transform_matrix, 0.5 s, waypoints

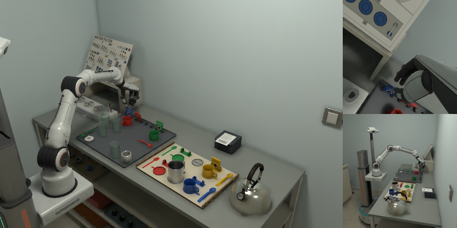R 785 276 108, -1 0 -100, 100 2 -1, 18, tips 22 47 177, 34 86 179, 9 86 178, -14 57 94, -30 56 85. Base. Camera -514 -1250 1113, 66 58 -48, 66 -75 -1
matrix: -0.015 1.000 -0.005 0.785 1.000 0.015 0.001 0.276 0.001 -0.005 -1.000 0.108; gripper: 0.018; thumb: 0.022 0.047 0.177; index: 0.034 0.086 0.179; middle: 0.009 0.086 0.178; ring: -0.014 0.057 0.094; little: -0.030 0.056 0.085
base: 0.000 0.000 0.000

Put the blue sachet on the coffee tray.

matrix: 0.008 1.000 -0.008 0.783 1.000 -0.008 0.000 0.276 0.000 -0.008 -1.000 0.064; gripper: 0.021; thumb: 0.022 0.045 0.177; index: 0.033 0.088 0.178; middle: 0.009 0.088 0.178
